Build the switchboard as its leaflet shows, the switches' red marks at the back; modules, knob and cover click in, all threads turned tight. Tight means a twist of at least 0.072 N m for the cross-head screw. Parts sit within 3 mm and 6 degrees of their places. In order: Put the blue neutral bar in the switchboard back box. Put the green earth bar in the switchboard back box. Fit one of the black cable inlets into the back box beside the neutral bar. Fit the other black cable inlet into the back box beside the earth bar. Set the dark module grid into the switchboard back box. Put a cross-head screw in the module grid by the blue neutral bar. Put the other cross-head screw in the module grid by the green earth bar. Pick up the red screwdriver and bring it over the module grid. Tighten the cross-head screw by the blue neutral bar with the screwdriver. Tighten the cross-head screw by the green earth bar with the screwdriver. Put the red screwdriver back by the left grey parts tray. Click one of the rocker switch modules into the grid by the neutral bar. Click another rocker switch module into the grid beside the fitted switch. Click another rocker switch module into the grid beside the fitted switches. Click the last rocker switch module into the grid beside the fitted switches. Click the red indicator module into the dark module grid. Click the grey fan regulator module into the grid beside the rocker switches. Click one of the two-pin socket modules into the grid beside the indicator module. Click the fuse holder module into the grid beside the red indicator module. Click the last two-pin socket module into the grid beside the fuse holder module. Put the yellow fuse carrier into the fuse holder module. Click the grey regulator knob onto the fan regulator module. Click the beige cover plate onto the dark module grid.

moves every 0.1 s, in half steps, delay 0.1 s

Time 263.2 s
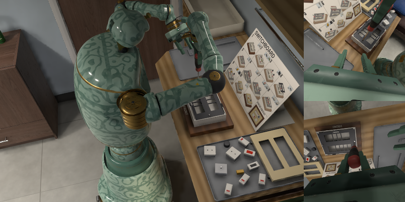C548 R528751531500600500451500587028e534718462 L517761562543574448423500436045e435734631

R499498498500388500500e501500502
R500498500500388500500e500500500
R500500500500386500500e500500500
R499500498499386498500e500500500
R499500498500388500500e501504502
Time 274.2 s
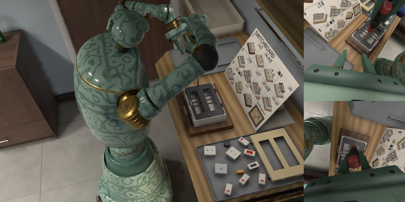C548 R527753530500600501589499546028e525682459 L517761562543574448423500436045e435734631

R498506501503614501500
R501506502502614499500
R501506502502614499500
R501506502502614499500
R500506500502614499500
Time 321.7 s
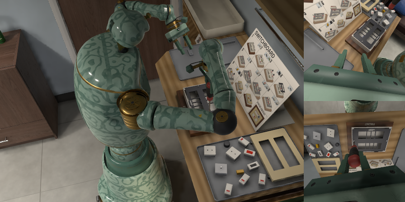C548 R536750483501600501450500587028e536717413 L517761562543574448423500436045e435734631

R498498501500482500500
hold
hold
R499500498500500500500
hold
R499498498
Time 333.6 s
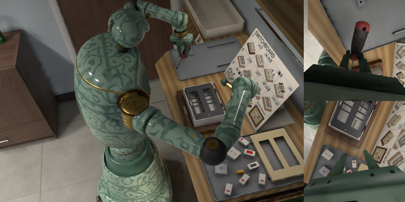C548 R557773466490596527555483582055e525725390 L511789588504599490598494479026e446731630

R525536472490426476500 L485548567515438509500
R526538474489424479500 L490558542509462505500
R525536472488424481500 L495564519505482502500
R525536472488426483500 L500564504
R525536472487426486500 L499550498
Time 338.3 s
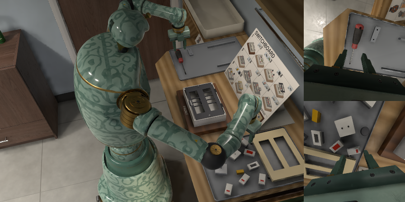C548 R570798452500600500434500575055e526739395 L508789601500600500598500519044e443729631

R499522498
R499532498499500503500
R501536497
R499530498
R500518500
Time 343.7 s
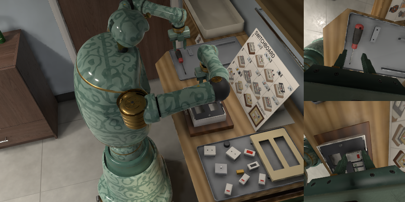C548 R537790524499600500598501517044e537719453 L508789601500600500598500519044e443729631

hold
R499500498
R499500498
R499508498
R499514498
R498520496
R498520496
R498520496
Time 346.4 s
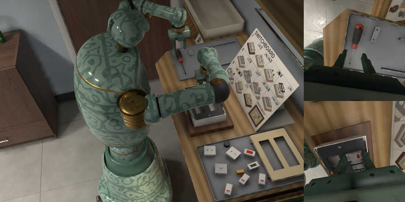C548 R537793524500600501598500517044e537721453 L508789601500600500598500519044e443729631

hold
hold
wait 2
R500488500
R499474498498502501500
R500460489497506499500
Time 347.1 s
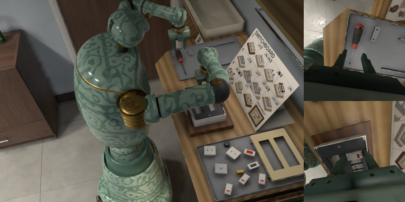C548 R537791524500600500599500517055e537719453 L508789601500600500598500519044e443729631

R504456479499512498500
R510466452500528500500
R514480426500544500500
R521496406500556500500
R522504395500564500500
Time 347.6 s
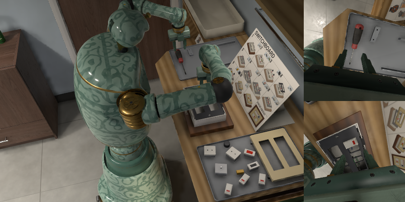C548 R539783512501600500600499492055e539711439 L508789601500600499598500519044e443729631

R522508390501566502500
R522508390501566502500
R522510390498566501500
R522510388498568501500
R522512390498568501500
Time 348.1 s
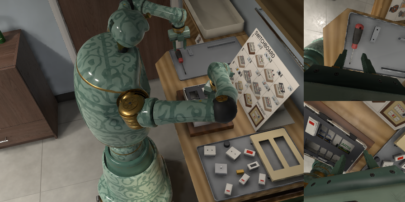C548 R546786483500600500577500437055e535708412 L508789601500600499598500519044e442729631

R522514390498566501500
R522516390500566500500
R522516390500566500500
R523518392498564501500
R521518393498564501500
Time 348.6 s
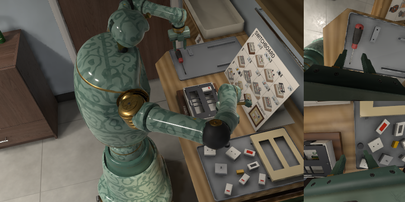C548 R552790454500600501526500403055e524710389 L508789601500600499598500519044e442729631

R522518395500566500500
R523518392499566498500e448528440
R523518392497564499500
R521518393498564501500
R522518399500562500500
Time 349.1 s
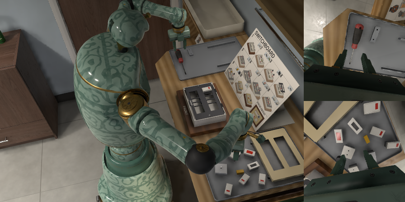C548 R558795425500600500466500406055e510715374 L508789601500600500598500519044e442729631

R520516409499556498500e461524469
R514512431499542498500
R509508455498526501500
R505502481498512501500
hold
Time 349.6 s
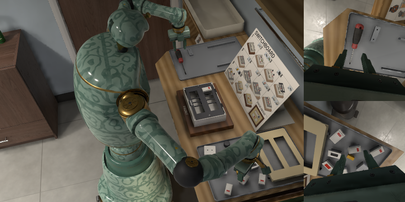C548 R562798406500600500433500426055e504719370 L508789601500600500598500519044e443729631

hold
R500510500
R500524500502500499500
R499534503502502499500
R501534502
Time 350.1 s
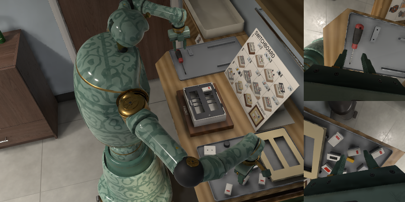C548 R562802406500600500432500427055e505720370 L508789601500600500598500519044e443729631

R500526500
R498518501
hold
hold
hold
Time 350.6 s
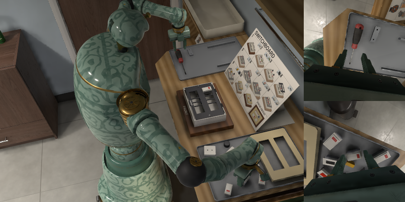C548 R562807407500600500432500427055e506721371 L508789601500600500598500519044e443729631

R500500500500500500460
R500500500500500500460
R499500498500500500460
R499500498500500500490
R499500498500500500490
R500500500500500500490
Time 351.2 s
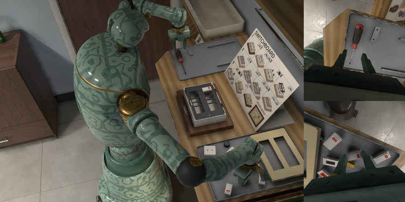C548 R562807406500600500432500427044e506721371 L508789601500600500598500519044e443729631

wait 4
R498490501
R498476501
R498458501
R499446507500496500500
R494444522498486501500
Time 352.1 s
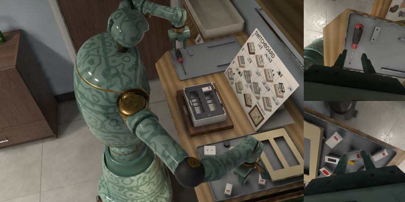C548 R562801407500600500432500427044e504720370 L508789601500600500598500519044e443729631

R490450543498472501500
R484462570500454500500e522480517
R480474589500442500500
R477480599500436500500
R476480602501434502500
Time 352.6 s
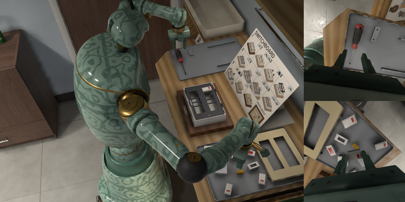C548 R558790423501600500464500407044e511715375 L508789601500600500598500519044e443729631

R476480602501434502500
R477480604500434500500
R477480604500434500500
R476482602500434500500
R476482602501434502500
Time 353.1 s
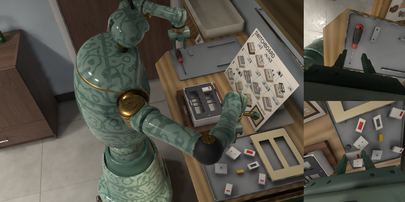C548 R552785451500600499524499403044e524712390 L508789601500600500598500519044e443729631

R476482602501434502500
R476486602502436499500e540490578
R476490602502434499500
R477494604500434500500
R477498604500434500500
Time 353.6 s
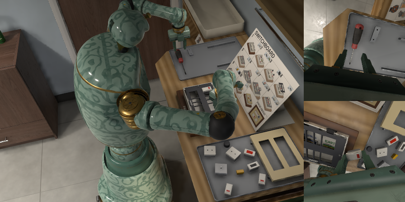C548 R546782478500600499576499435044e535711412 L508789601500600500598500519044e443729631

R477500604502434499500
R476500602502432499500
R476500602502434499500
R477502599500438500500
R481506582500448500500
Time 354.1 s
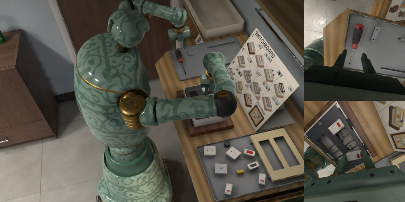C548 R540782506500600499600500492044e539715438 L508789601500600500598500519044e443729631

R487512560502460499500
R495514533502478499500
R498514512502492499500
hold
R500502500
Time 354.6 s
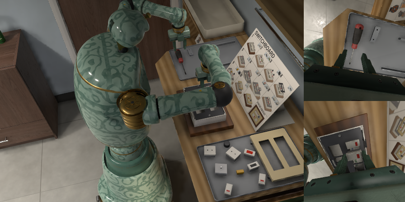C548 R538785517500600500599500517044e539719446 L508789601500600500598500519044e443729631

R500500500500500500500
hold
R499500498
R499508498
R502516499498500501500
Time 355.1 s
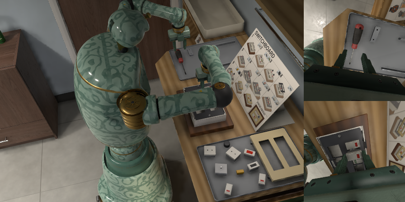C548 R538786517500600500599500517044e539720446 L508789601500600500598500519044e443729631

R503514501
R500508500
R499506498
R499508498
R500508500
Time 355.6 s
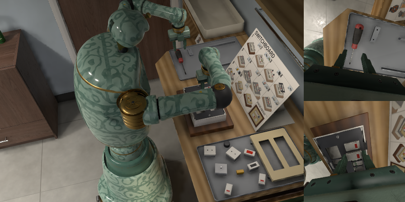C548 R538789517500600499599500517044e539722447 L508789601500600500598500519044e443729631

R498506501
hold
hold
R498510501
R498518501
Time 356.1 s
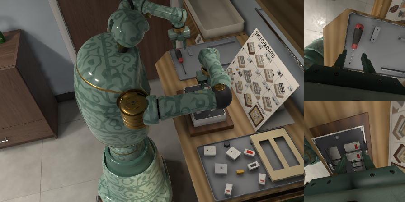C548 R538790518500600499599500517044e539723447 L508789601500600500598500519044e443729631

R498522501
R500518500
R500522500
R498522501
R498518501
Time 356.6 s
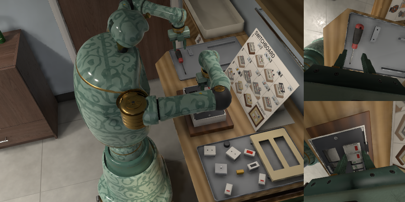C548 R538793518500600499599500517044e538725447 L508789601500600500598500519044e443729631

hold
R498510501
R498502501
hold
hold
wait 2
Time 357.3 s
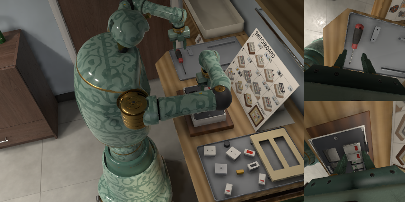C548 R538793518499600499599501517044e539725447 L508789601500600500598500519044e443729631

R500500500
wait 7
R500500500500500500511
hold
hold
hold
hold
hold
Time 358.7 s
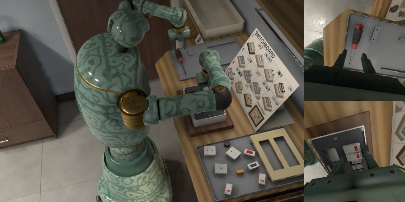C548 R538793518499600499599501517055e539725447 L508789601500600500598500519044e443729631

R497488499
R497476499502500499500
R501464493502504499500
R507456482502510499500
R516464456500522500500
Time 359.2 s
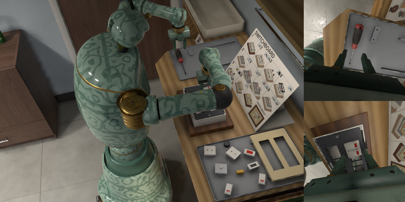C548 R539786516500600500599500514055e539720444 L508789601500600500598500519044e443729631

R526480430500536500500
R533496410500546500500
R535504400500550500500
R536508397500554500500
R538508396498554501500
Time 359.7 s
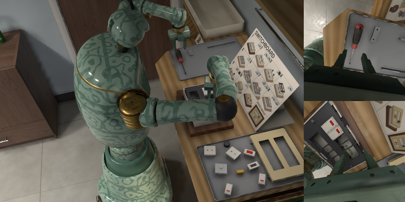C548 R547785493501600501596500473055e538716422 L508789601500600499598500519044e443729631

R538510396498554501500
R538510396500554500500
R538510396500554500500
R538512396500554500500
R538516396498552501500
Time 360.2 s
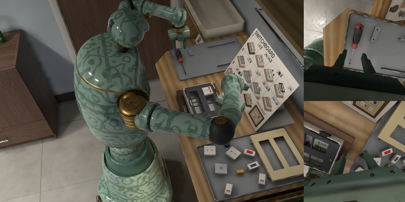C548 R558788465500600501571500429055e531716399 L508789601500600499598500519044e442729631

R537518399498552501500
R537518399500552500500
R537518399500554500500
R536518397500554500500
R536518397500552500500
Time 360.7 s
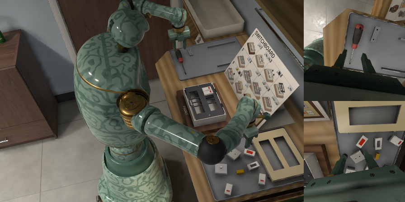C548 R568793438500600501529501404055e521719385 L508789601500600500598500519044e442729631

R537518399500552500500
R537518399497552499500
R537516404497550499500
R534516411499546498500
R525512432500536500500
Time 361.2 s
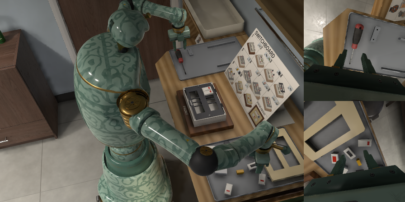C548 R577798412500600501482500402055e516722379 L508789601500600500598500519044e443729631

R516506456500522500500
R507502480499510498500
hold
hold
hold
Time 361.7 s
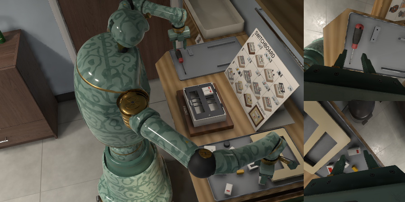C548 R579799406500600500472500404055e515722378 L508789601500600500598500519044e443729631

hold
hold
hold
R501498502
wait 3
R497510499500502500500
R497522499e507502506
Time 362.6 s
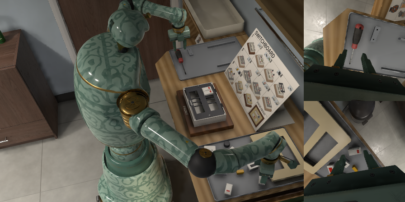C548 R579799406500600500472500404055e516723379 L508789601500600500598500519044e443729631

R497532499499502503500
R500532500
R497526499500502500500
R500516500
hold
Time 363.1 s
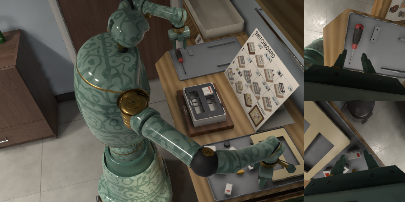C548 R579807406499600500470500405055e517725380 L508789601500600500598500519044e443729631

R500502500
hold
hold
R498498501500500500460
R498498501500500500460
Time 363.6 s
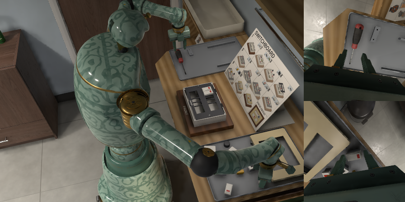C548 R579807406499600500470500405044e517725381 L508789601500600500598500519044e443729631

R500498500500500500460
R499498498500500500490
R500498500500500500490
R498500501500500500490
hold
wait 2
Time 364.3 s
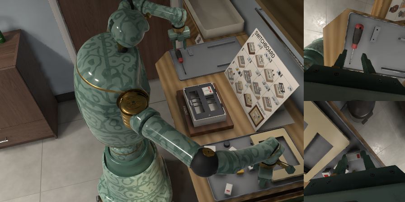C548 R579807406499600500470500405044e517725381 L508789601500600500598500519044e443729631

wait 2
R500486500
R500472500
R499454503500498500500
R495442509500496500500
R487442530499484498500
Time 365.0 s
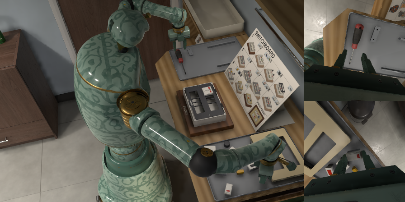C548 R579799406500600500472500404044e516722379 L508789601500600500598500519044e443729631

R477452553500470500500
R469466579500456500500
R463476596501446502500
R460480604501442502500e524486525
R459480607501442502500e529482533
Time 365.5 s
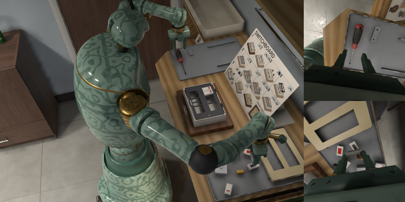C548 R571790428500600500512500401044e518718381 L508789601500600500598500519044e443729631

R458482605500442500500
R458482605500440500500
R456482606501440502500
R458482605501442502500
R458482605500442500500
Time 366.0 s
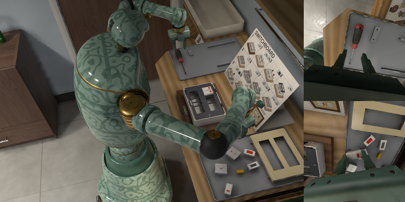C548 R560785456500600500562500422044e527715393 L508789601500600500598500519044e443729631

R458482605500440500500
R458484605500442500500
R458490605503442501500
R458494605503440501500
R459498607500440500500
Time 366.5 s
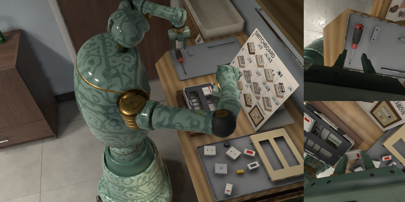C548 R549782484500600500594500466044e536714414 L508789601500600500598500519044e443729631

R459500607500442500500
R459500602502444499500
R465506587502452499500
R474512566502462499500
R484514539502478499500
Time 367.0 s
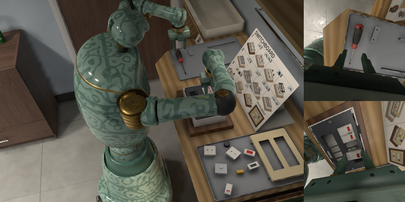C548 R540783509500600499599500513044e539718438 L508789601500600500598500519044e443729631

R494512516502490499500
R497508503
hold
R500500500
hold
hold
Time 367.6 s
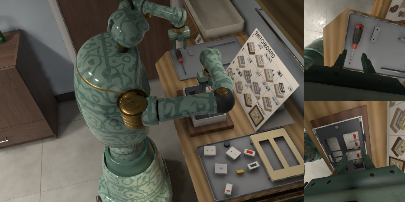C548 R539785511500600500598500518044e539720440 L508789601500600500598500519044e443729631

R502506499498500501500
R503512501
R501514502
R500510500
R499506498
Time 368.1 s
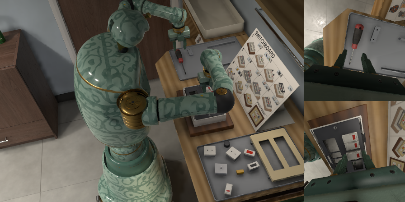C548 R539788512500600499598500518044e539722441 L508789601500600500598500519044e443729631

R499506498
R500508500
R500510500
hold
hold
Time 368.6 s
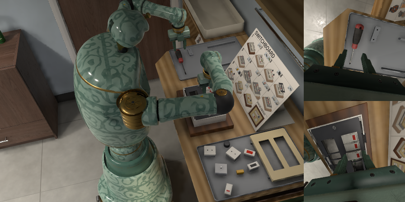C548 R539789511500600499598501518044e539723441 L508789601500600500598500519044e443729631

hold
R498510501
R498518501500502500500
R498522501
R498520501
R498524501
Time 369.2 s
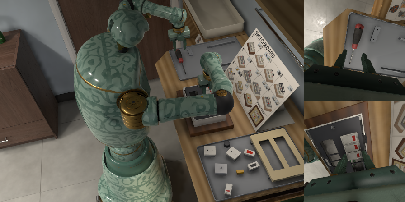C548 R539791511500600499599500517044e539724441 L508789601500600500598500519044e443729631

R498522501
R498520501
hold
R499512503
R498504501
hold
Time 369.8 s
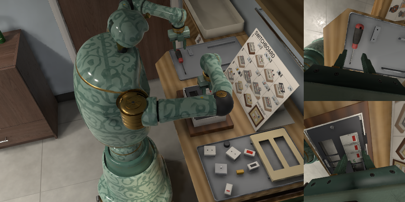C548 R539792511500600499599500517044e539725441 L508789601500600500598500519044e443729631

hold
R499502503
hold
R500500500
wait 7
R500500500500500500511
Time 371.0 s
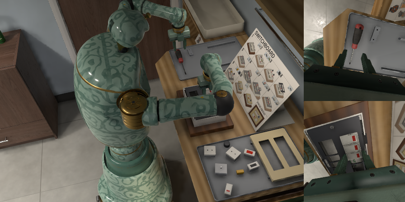C548 R539792511500600499599500517044e539725441 L508789601500600500598500519044e443729631

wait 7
R499498498
hold
hold
R497498499
R497492499
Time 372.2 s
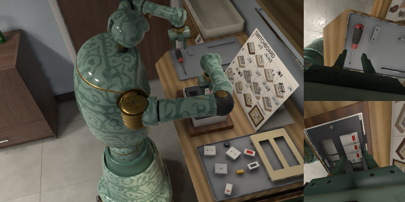C548 R539792511500600499599500517055e539724440 L508789601500600500598500519044e443729631

R498482501
R499466494500504500500
R499456483502510499500
R502466458502522499500
R504482433500534500500
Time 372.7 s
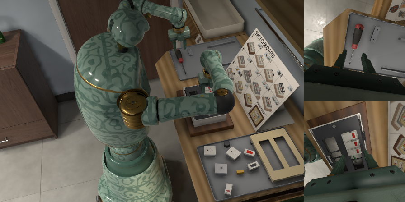C548 R539785509500600500599500511055e539718435 L508789601500600500598500519044e443729631

R503498411500546500500
R504508398500554500500
R503512392501556502500
R503512392499556503500
R503514392498556501500
